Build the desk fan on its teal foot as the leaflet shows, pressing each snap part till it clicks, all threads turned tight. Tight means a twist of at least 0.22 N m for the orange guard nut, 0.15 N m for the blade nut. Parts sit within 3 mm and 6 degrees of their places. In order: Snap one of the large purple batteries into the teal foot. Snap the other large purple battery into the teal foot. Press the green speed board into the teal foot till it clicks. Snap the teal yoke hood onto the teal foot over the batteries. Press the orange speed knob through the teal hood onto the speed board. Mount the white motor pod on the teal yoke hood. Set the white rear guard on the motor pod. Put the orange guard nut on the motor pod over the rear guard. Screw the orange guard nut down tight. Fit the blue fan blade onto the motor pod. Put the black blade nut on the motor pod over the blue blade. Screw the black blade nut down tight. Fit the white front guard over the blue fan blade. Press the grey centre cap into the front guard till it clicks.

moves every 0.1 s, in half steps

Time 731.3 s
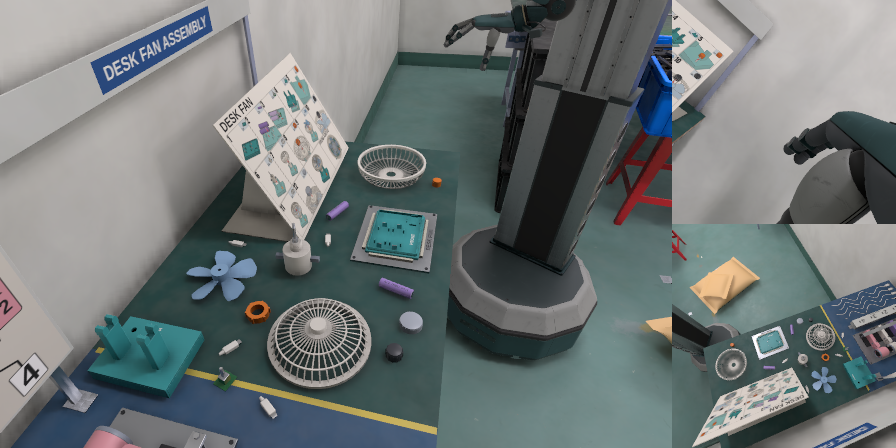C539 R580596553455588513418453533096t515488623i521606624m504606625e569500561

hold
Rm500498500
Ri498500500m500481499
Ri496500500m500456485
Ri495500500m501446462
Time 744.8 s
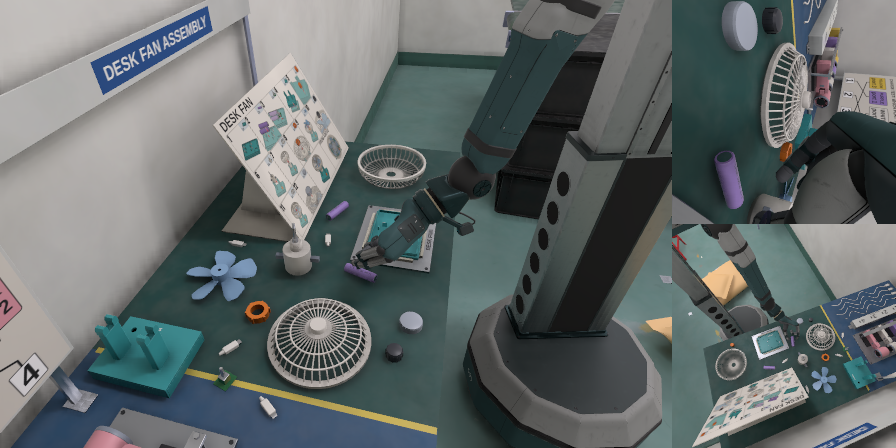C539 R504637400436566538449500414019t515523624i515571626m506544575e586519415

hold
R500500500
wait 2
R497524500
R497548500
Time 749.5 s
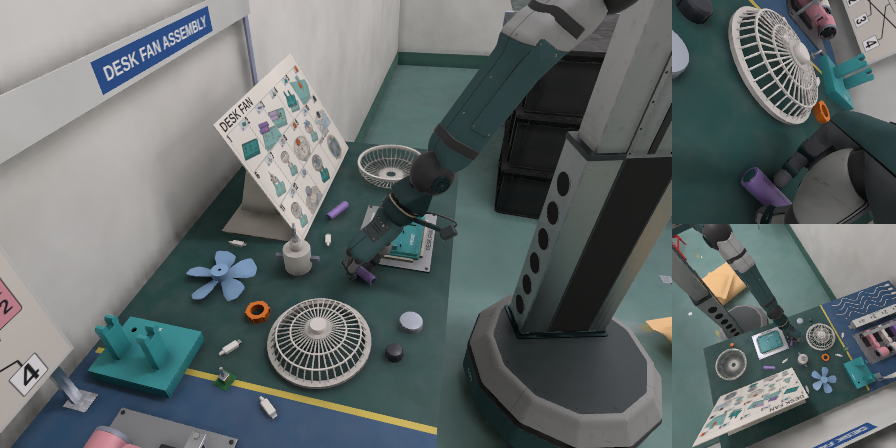C539 R503648400483596524417500444012t515527624i515566626m507543572e588528419

Rm500500502
hold
Rm500501501
R506498501
R508496501
hold
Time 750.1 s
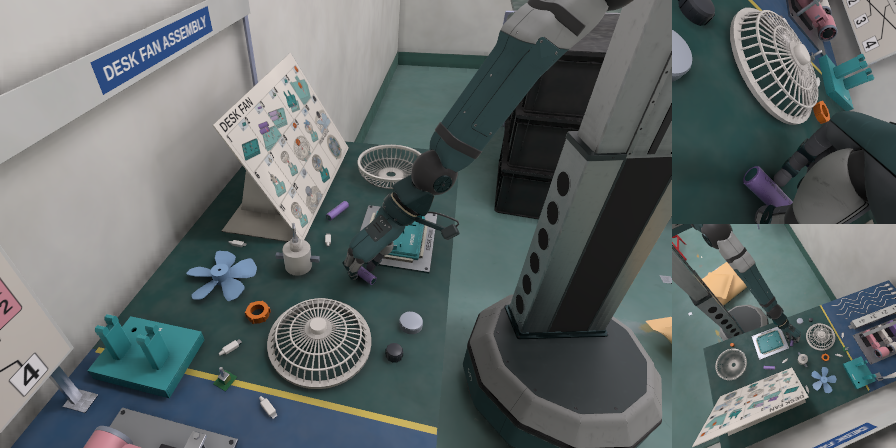C539 R504647400483596524417500444012t515528624i515566626m507544574e587527418

hold
hold
Rt500505500i500494500
hold
Rt500505500i500494500
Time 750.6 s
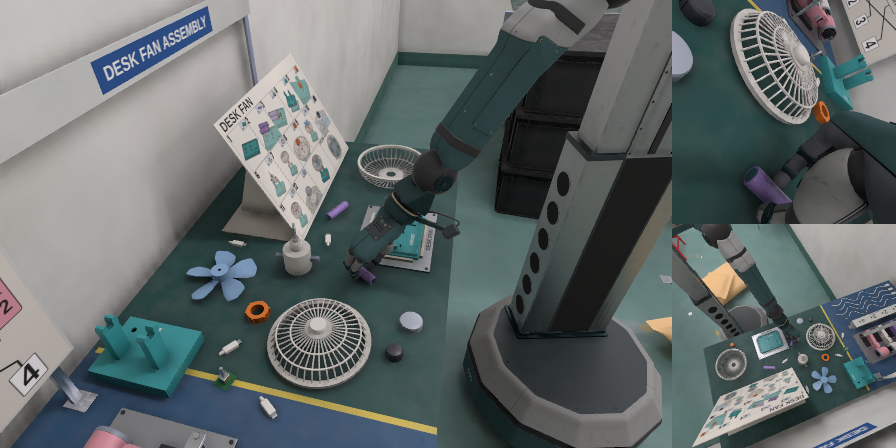C539 R504647400483596524417500444007t515531624i515562626m507544574e587526418

R501500502t500505500i500499500
Rt500503499i501495498
Rt501506498i502491497m500500498
R500500500t501509497i502487496m500500497
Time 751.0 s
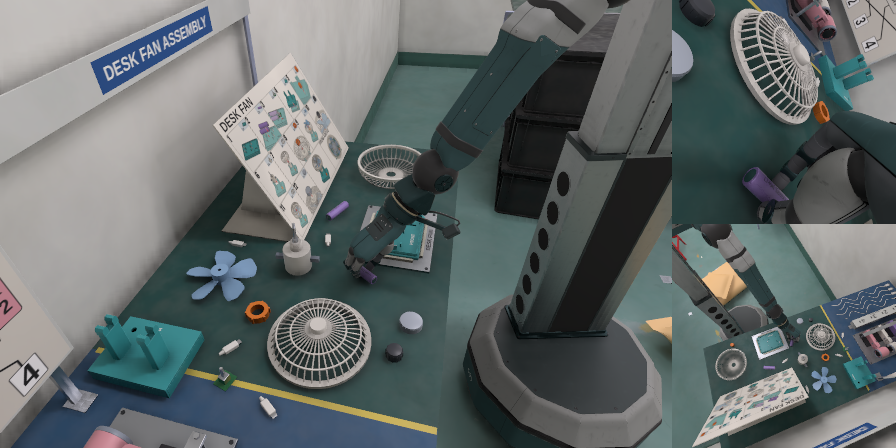C539 R504647400483596524417500444005t515532624i516561625m507544573e587526418

Rt501510497m500500497
Rt501510497m500500497
Rm500500497
R500492500m500500497
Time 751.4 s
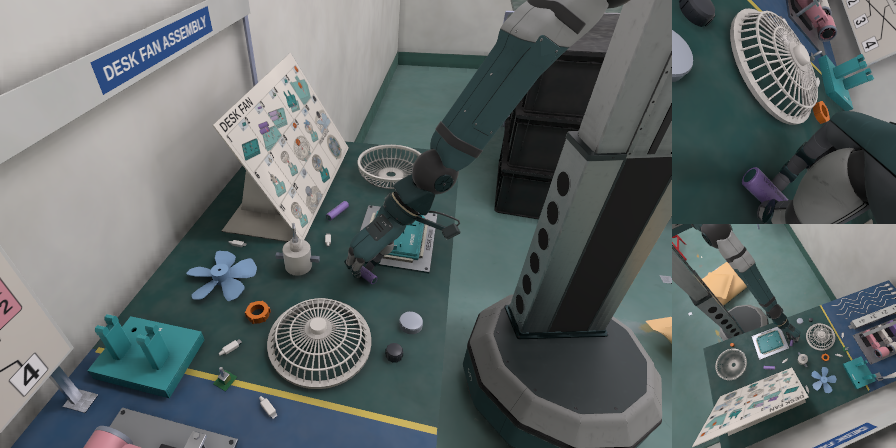C539 R504647400483596524417500444005t515532624i516560625m507544570e587526418

R500478500
R500464500m500500497
R500456500502500499500
R500466500m500500497
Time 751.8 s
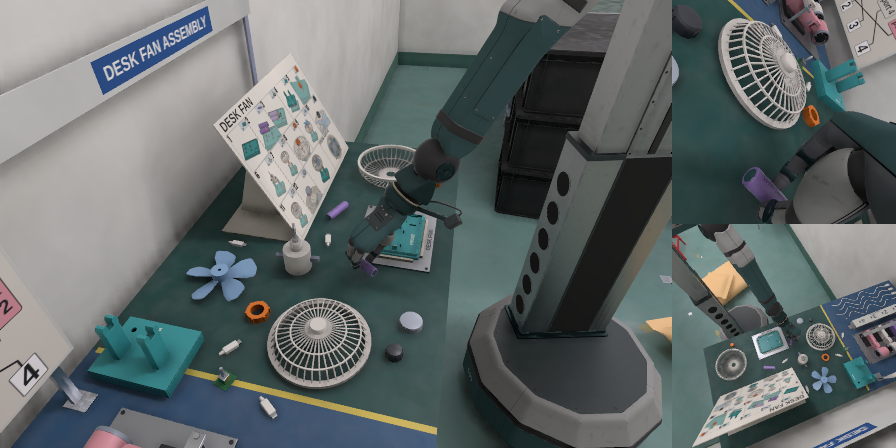C539 R504641400483596524417500444005t515532624i516560625m507544566e585518418

R500484500
Rm500501497
hold
R501500502500500500500
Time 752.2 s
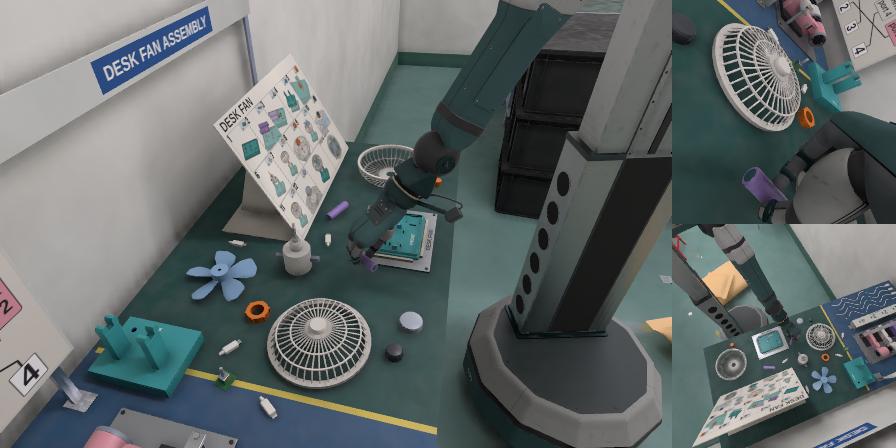C539 R504639400484596524417500444005t515532624i516560625m507545563e584515418

hold
R500498500
R515498496
R541496487498498501500
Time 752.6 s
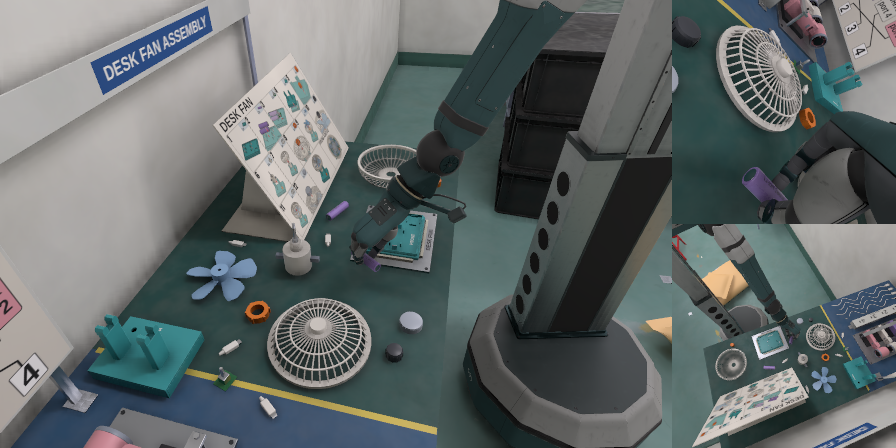C539 R507639399484596524417500444005t515532624i516560625m507545562e584514417

R568492479498496501500
R588492472498494501500
R598492472497494503500
R600492471496494501500
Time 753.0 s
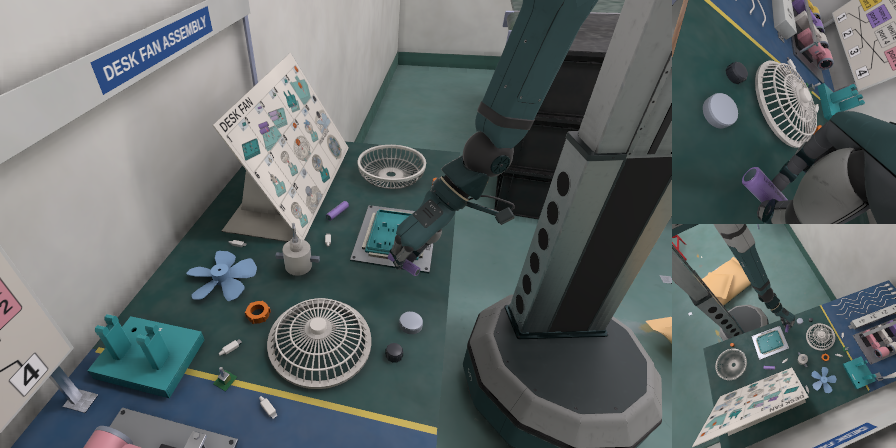C539 R526637394481596521420497440005t515532624i516560625m507545562e584504412

R600492471496492501500
R601492469496492501500
R601492469497490500500
R601492469497490500500
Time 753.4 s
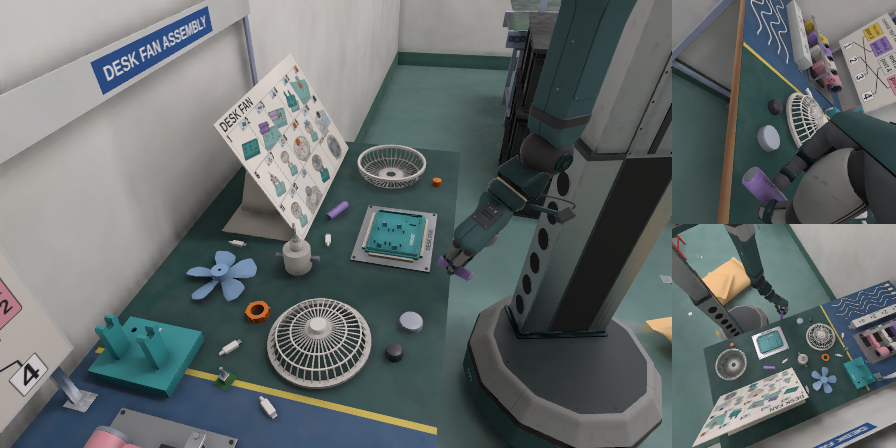C539 R547635388478596517424495435005t515532624i516560625m507545562e586497405

R601492469496488501500
R603492468496488501500
R601492469496486501500
R601492469496484501500
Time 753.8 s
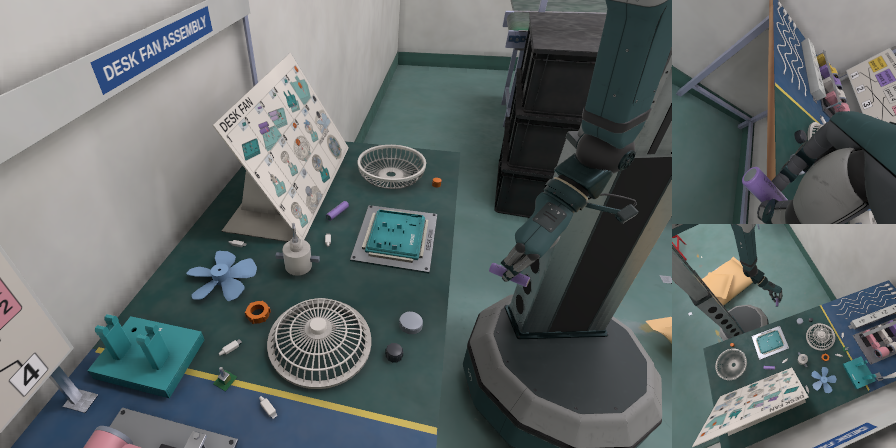C539 R567633383476596512430492429005t515532624i516560625m507545562e590495396

R600492468496484498500
R596492469496484498500
R587494474496484501500
R569496480497486500500
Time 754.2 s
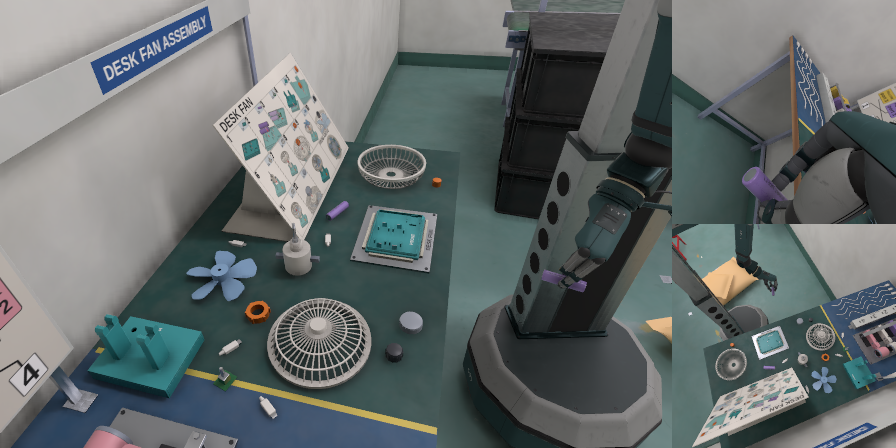C539 R589631376475597506440489420005t515532624i516560625m507545562e597497385

R544498485499490498500
R519498492
hold
hold
hold
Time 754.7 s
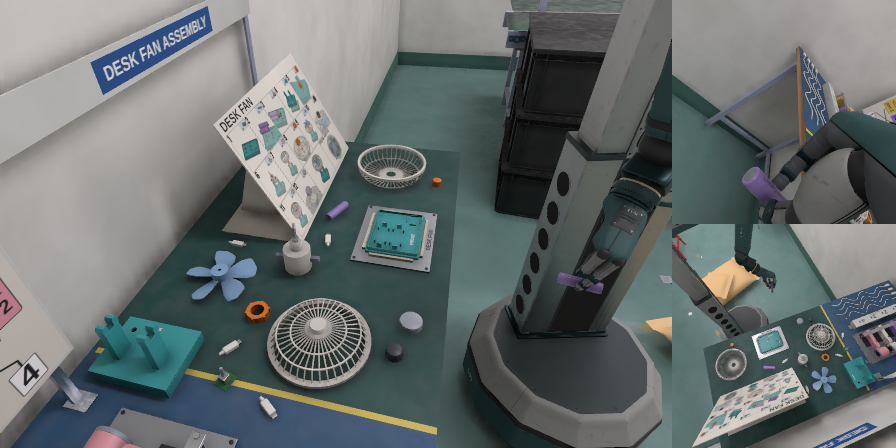C539 R593631375475597505443489419005t515532624i516560625m507545562e600497382

B501500498
B504500493
B508500485
B513500476
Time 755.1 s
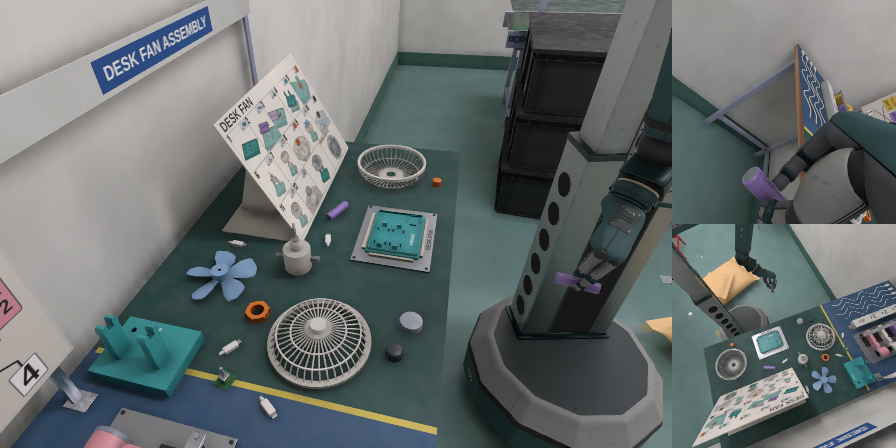C539 R591630375475597505441489420005t515532624i516560625m507545562e598497381

B517500469
B521499462
R498500501 B524499455
B528499449
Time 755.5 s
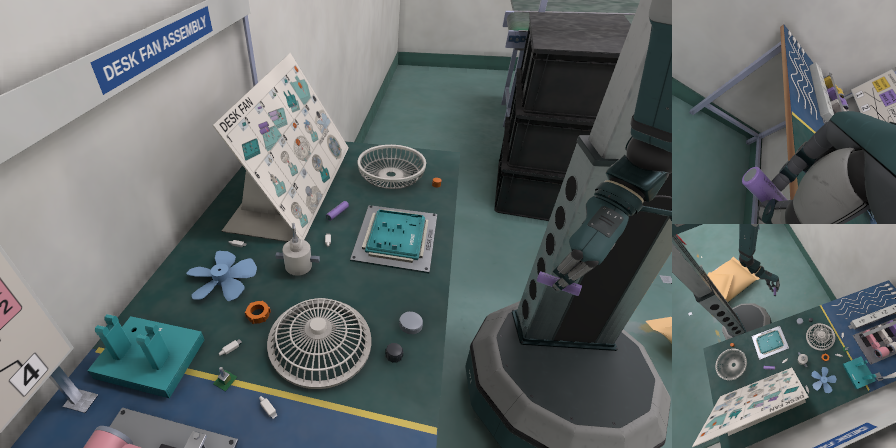C539 R583630375476597508432489427005t515532624i516560625m507545562e590497381

B531498443
B535498436
B537498433
B539497429
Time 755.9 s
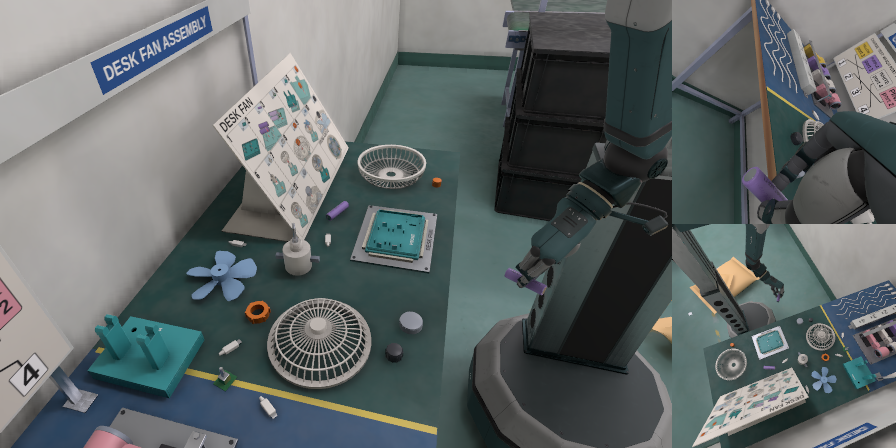C539 R569631377478597513420489441005t515532624i516560625m507545562e578497381

B542497424
B544497422
B544497420
B545496417
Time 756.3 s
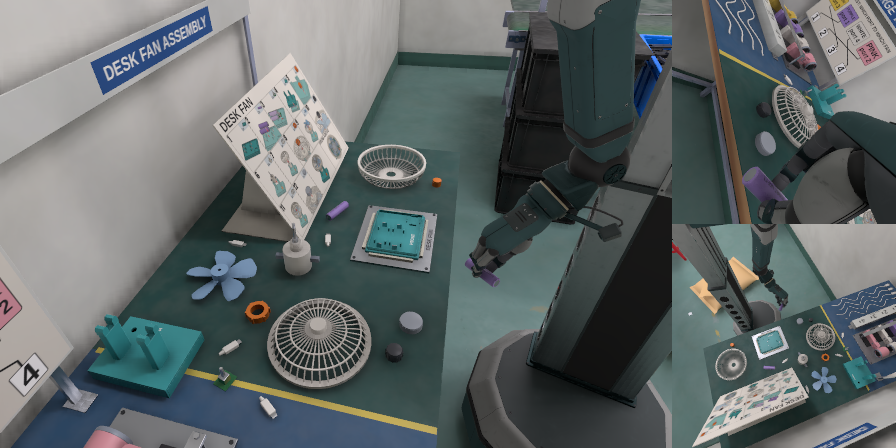C539 R552631383482597518408489461005t515532624i516560625m507545562e562497385

R500500503 B546496417
B546496418
B545496419
B545496420
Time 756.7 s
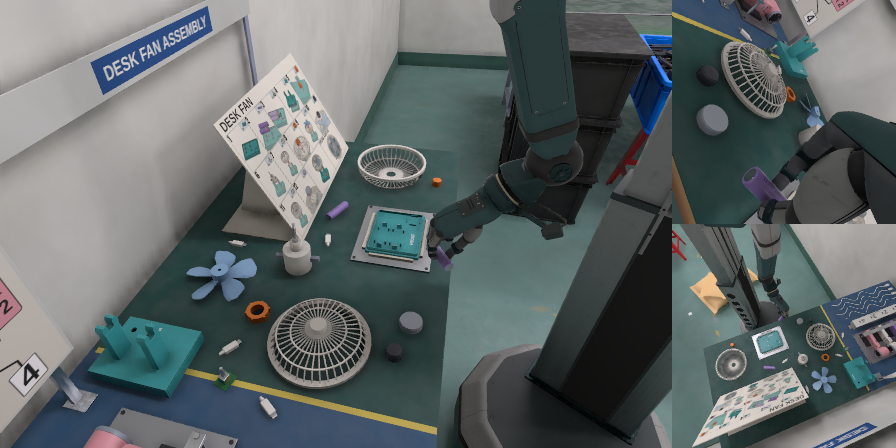C539 R537631394487597522402490486005t515532624i516560625m507545562e546497394

B544496422
B542496425
B539497429
B537497435
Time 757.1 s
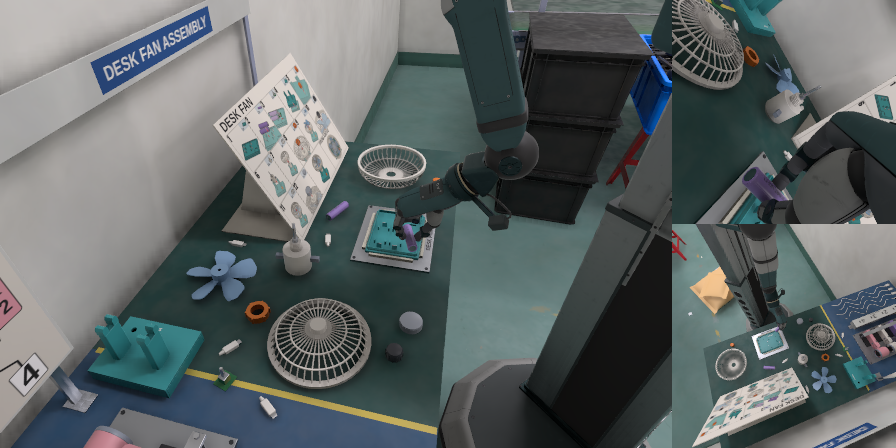C539 R525631407492597524401490509005t515532624i516560625m507545562e535497405

B535497438
R500500500 B532498443
B528498450
B524498456
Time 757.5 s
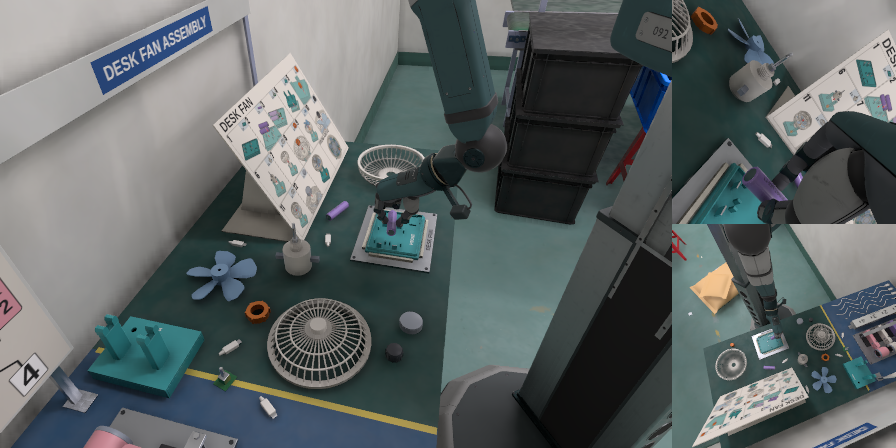C539 R518631418496597525404490526005t515532624i516560625m507545562e527497414

B521498463
B517499470
R499500498 B513499478
B508499484
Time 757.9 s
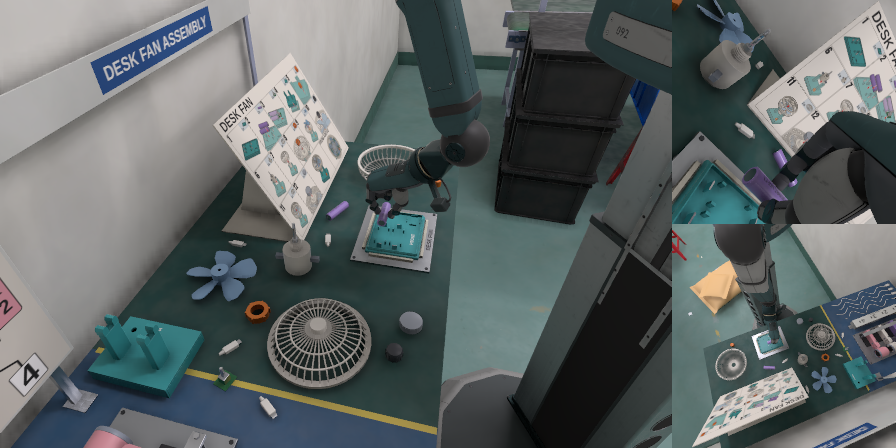C539 R515631425499597525407490535005t515532624i516560625m507545562e524497420

B504499491
hold
hold
hold
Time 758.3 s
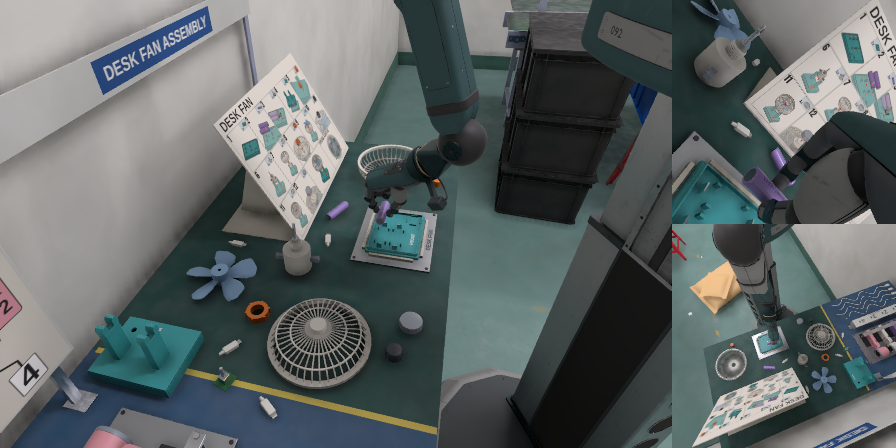C539 R515631426499597525407489536005t515532624i516560625m507545562e523497421

R503484500 B500500500
R506472501501502502500
R506478501
hold
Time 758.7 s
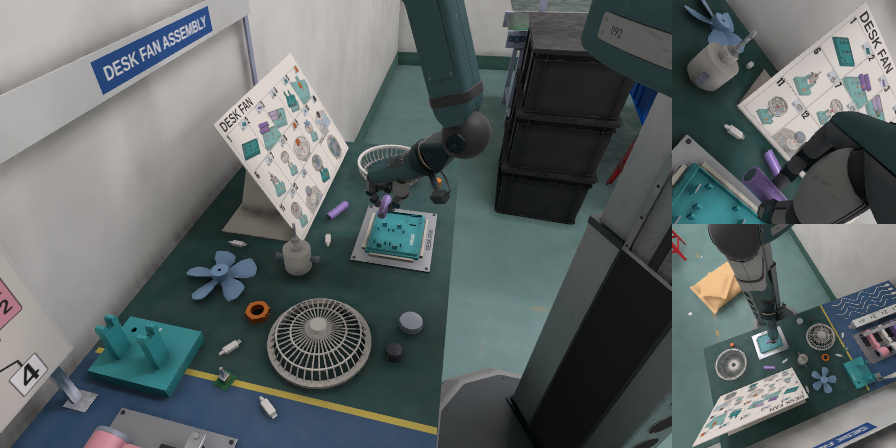C539 R516627426498597526408489537005t515532624i516560625m507545562e524494421

hold
hold
R499522496500500503500
R498542494
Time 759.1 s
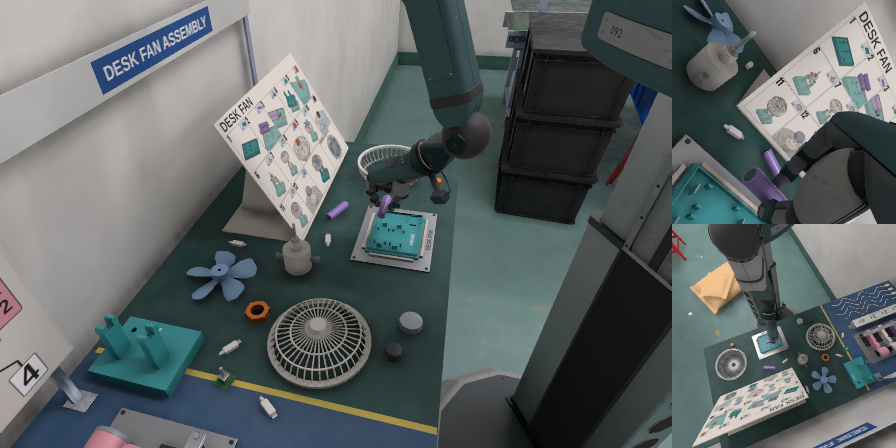C539 R516628425498597526408488537005t515532624i516560625m507545562e523496421

R498546494
R497540497500500503500
R499524498
Rt501511497i501490497
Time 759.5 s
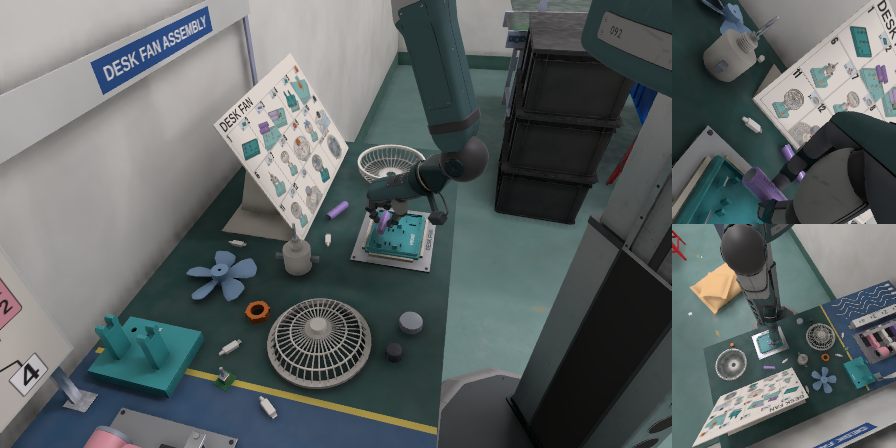C539 R515637425496597526408487537005t515532624i516560625m507545562e523505420

hold
hold
R498502494500496497500
R495506491501494494500
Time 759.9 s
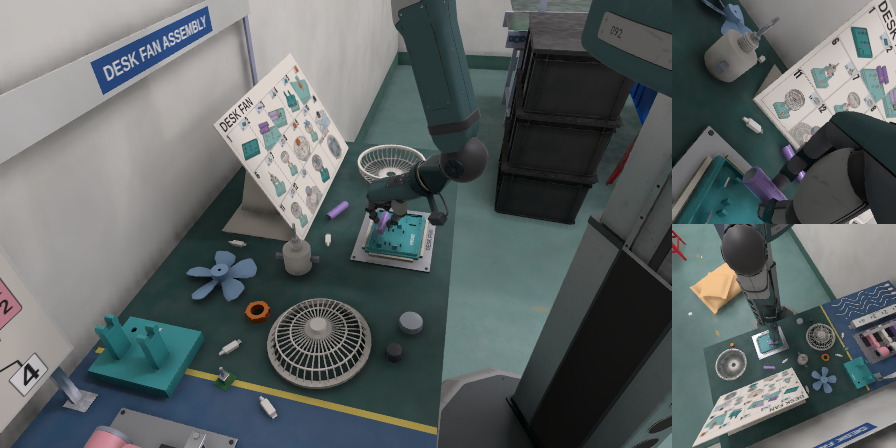C539 R515637424497597526408487536005t515533624i515560626m507545562e523505420

R497508493
R500510497500498497500
R500510500
R500510500500500500500
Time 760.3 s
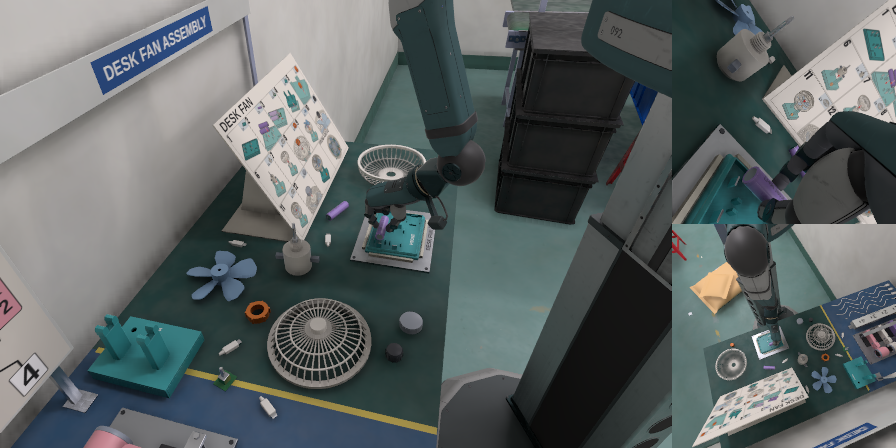C539 R515639424498597526407489534005t515533624i515560626m507545562e523506419

R499510498
R500510500
R501506504
R502502506500502500500
